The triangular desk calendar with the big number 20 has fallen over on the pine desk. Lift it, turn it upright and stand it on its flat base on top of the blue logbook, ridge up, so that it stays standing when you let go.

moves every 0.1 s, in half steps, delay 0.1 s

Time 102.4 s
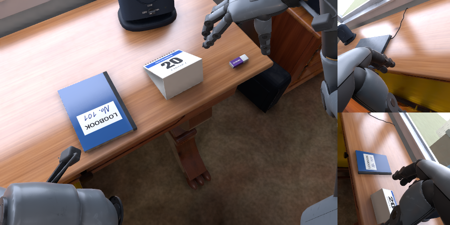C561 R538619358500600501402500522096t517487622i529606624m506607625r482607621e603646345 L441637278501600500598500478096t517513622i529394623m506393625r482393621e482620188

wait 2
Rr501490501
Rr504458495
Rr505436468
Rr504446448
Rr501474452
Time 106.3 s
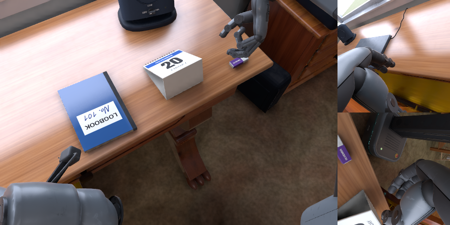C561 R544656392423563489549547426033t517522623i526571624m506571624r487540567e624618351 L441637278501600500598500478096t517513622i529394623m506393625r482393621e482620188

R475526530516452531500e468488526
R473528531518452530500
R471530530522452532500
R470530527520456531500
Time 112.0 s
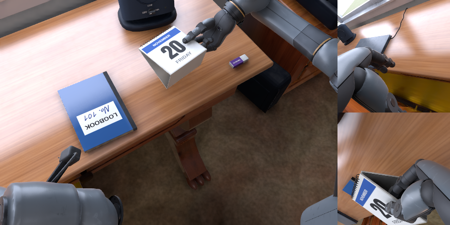C561 R516663397416495446496600496000t516537623i524552625m506550623r486543556e608637350 L441637278501600500598500478096t517513622i529394623m506393625r482393621e482620188

R447478459535500507500
R444478460537500508500
R444478460537500508500
R445478458535500507500
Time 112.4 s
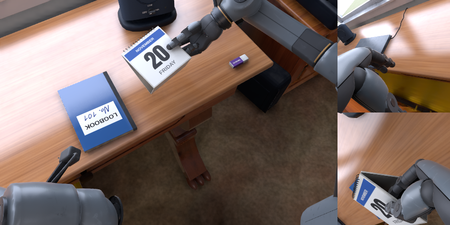C561 R505659389416505446491597522000t516537623i524552625m506550623r486543556e611639347 L441637278501600500598500478096t517513622i529394623m506393625r482393621e482620188

R445476458536500505500
R445476458537500506500e496502500
R445478458537500508500t504519492m500495497
R445480458537500508500
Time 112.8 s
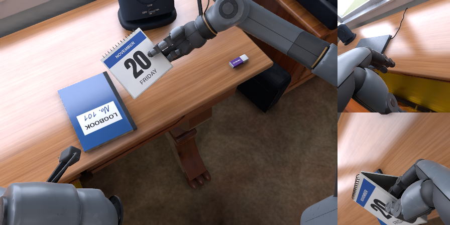C561 R493655380416516449487587547000t516537623i524552625m506550623r486543556e611639347 L441637278501600500598500478096t517513622i529394623m506393625r482393621e482620188

R445482458537500508500
R445482458535500507500
R446484456535500507500
R446486456537500506500
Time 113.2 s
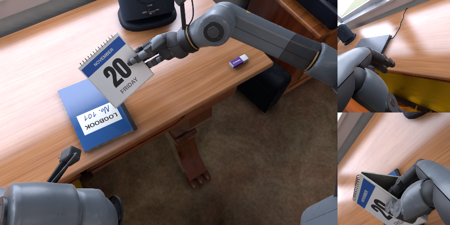C561 R481652371415525454483570569000t517537623i524552625m506550622r486543556e609638349 L441637278501600500598500478096t517513622i529394623m506393625r482393621e482620188

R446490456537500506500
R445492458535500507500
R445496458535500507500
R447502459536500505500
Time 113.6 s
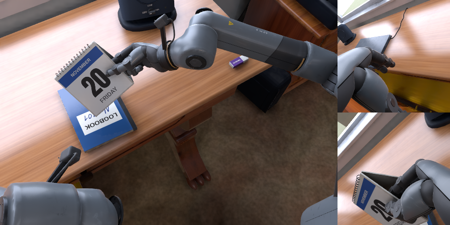C561 R468650362413532462480549585000t517537623i524553625m506550622r486543556e602638352 L441637278501600500598500478096t517513622i529394623m506393625r482393621e482620188

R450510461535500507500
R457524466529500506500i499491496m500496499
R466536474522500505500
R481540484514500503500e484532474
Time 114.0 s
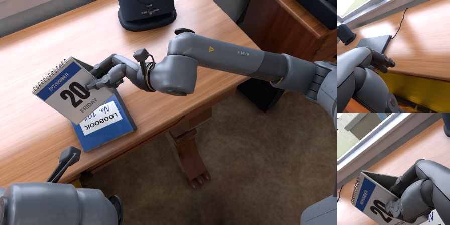C561 R457653355412537470478526594000t517537623i524553625m506550623r486543556e592644351 L441637278501600500598500478096t517513622i529394623m506393625r482393621e482620188

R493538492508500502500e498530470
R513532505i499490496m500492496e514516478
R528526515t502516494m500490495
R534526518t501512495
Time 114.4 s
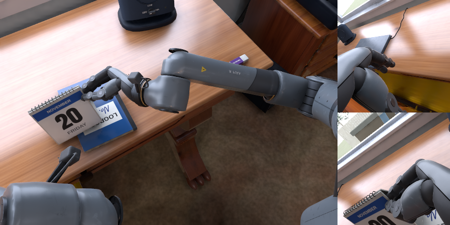C561 R456661353411537473478518596000t518543621i524552624m506550623r486543556e591650345 L441637278501600500598500478096t517513622i529394623m506393625r482393621e482620188

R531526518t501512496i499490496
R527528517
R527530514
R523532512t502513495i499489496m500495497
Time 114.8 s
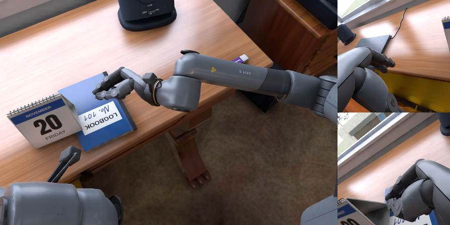C561 R462666357411537473478518596000t517544621i524552625m506548623r486543556e599648345 L441637278501600500598500478096t517513622i529394623m506393625r482393621e482620188

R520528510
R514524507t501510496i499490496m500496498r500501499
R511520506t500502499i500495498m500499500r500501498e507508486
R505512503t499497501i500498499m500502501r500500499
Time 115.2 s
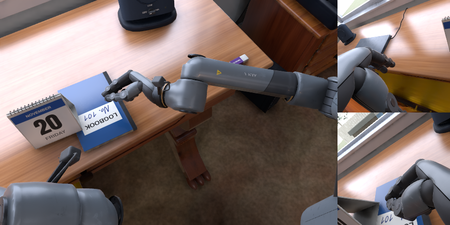C561 R467672359411537473478518596000t517544621i524553625m506548623r486543556e603647344 L441637278501600500598500478096t517513622i529394623m506393625r482393621e482620188

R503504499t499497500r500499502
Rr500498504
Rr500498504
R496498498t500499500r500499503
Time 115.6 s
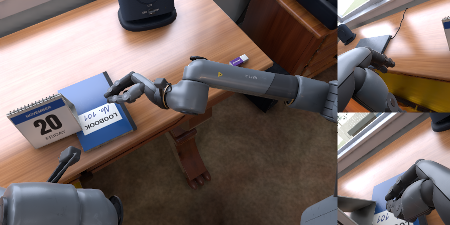C561 R468674359411538473478518596000t517541622i524553625m506550624r486542557e603649342 L441637278501600500598500478096t517513622i529394623m506393625r482393621e482620188

R484498487495498504500t500497501i500502500m500504501r500499503e489516487
R470498475491496509500t500492501i501510501m500510501r500499505e478532473
R460498468489496512500t500488501i501511501m500514501r500500506e467540463
R455496465488496514500t500490501i501512500m500512500r500500505e461542457
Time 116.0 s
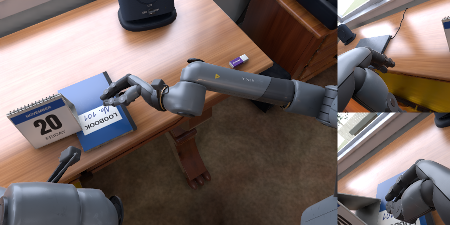C561 R464674357411534470476521595000t517538622i524555625m506553624r487541561e601652339 L441637278501600500598500478096t517513622i529394623m506393625r482393621e482620188

R450498465490496511500t500495501i501506499m500507500r500500503e455538456
R450500467492496507500e451534459
R448502471495498506500e449530460
R450504474
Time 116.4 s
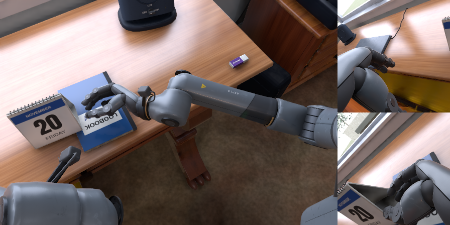C561 R454673349409524465472526592020t517529624i525565624m506565624r487540566e591660330 L441637278500600500598500478096t517513622i529394623m506393625r482393621e482620188

R455502479
R464504483
R472502488
R478502491
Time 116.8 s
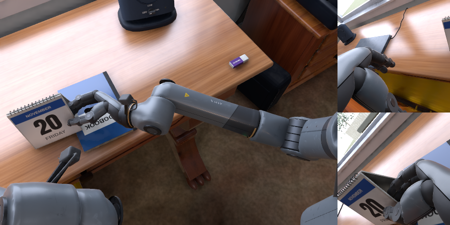C561 R444674345409522465471526592020t517529624i525566624m506565624r487540566e582664325 L441637278501600500598500478096t517513622i529394623m506393625r482393621e482620188

hold
R496500498
hold
Rt500506500i500496500m500495500
hold
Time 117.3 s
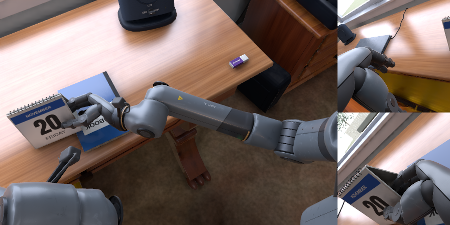C561 R441674343409523465471526592020t517529624i525566624m506565624r487540566e579664324 L441637278501600500598500478096t517513622i529394623m506393625r482393621e482620188

Rt500506500i500496500m500495500
Rt500505500i500496500m500495500
Rt500505500i500496500m500495500
Rt500505500i500496500m500495500
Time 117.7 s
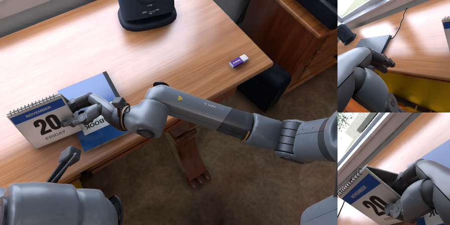C561 R441674343409523465471526592009t517535624i525561624m506559625r487540566e579664324 L441637278501600500598500478096t517513622i529394623m506393625r482393621e482620188

Rt500505500i500496500m500495500
Rt500503500i500496500m500497500
Rt500500499i500495500m500500499
Rt500500499i500495500m500500499
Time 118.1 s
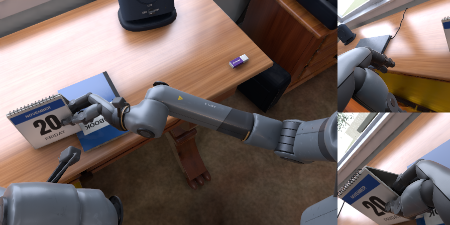C561 R441674344409523465471526592001t517539624i524556625m506555626r487540566e579664324 L441637278501600500598500478096t517513622i529394623m506393625r482393621e482620188

Rt501508498i500499499m500496498
Rt502516495i500496498m500492497r500500498
Rt503523492i500494497m500490496r500500497
Rt503522491i499491496m500489495
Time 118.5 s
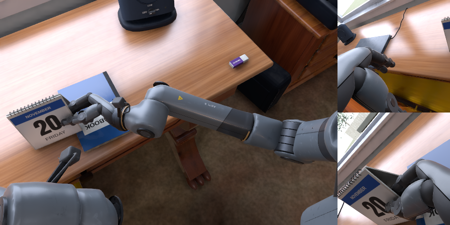C561 R441674344409523465471526592000t517539624i524555625m506555625r487540566e579664324 L441637278501600500598500478096t517513622i529394623m506393625r482393621e482620188

R502492501t503521492r500500497
R501482503499498502500r500500497
R504468505498496504500t503520492
R512460506497496505500r500500497
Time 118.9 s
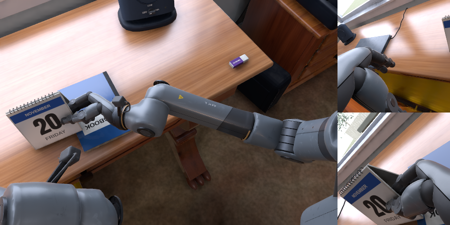C561 R441673344409522465471527592000t517541624i524556624m506554625r487540562e579664325 L441637278501600500598499478096t517513622i529394623m506393625r482393621e482620188

R520458508497496505500
R524462510496496503500
R520474508t502520492i499489496r500501497
R510488503499498502500
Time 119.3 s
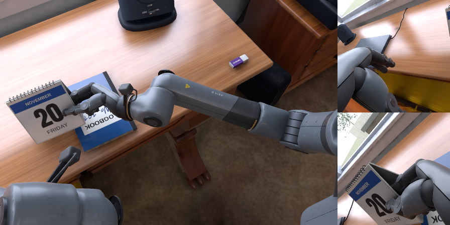C561 R445664345410519462467528590000t517541624i524556625m506553624r487540560e583661330 L441637278501600500598499478096t517513622i529394623m506393625r482393621e482620188

hold
hold
R500500500m500492496r500502499
R512500508501500503500
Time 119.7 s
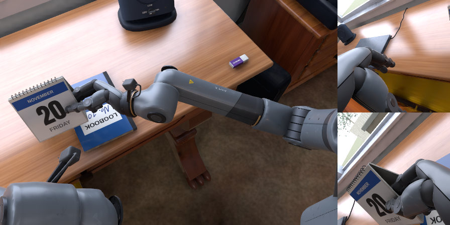C561 R446663346410518461466528590000t517541624i524556625m506553624r487541557e584661331 L441637278501600500598499478096t517513622i529394623m506393625r482393621e482620188

R532500521504500502500
R549502532507500504500
R556502536507498504500
R554506535508498502500
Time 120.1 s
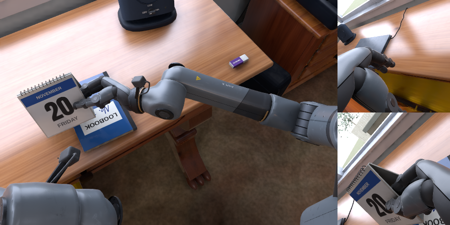C561 R452663350410518461466525591000t517541624i524556625m506553624r486543556e590658334 L441637278501600500598499478096t517513622i529394623m506393625r482393621e482620188

R548510529
R536514521505500503500
R524518515
R517522511
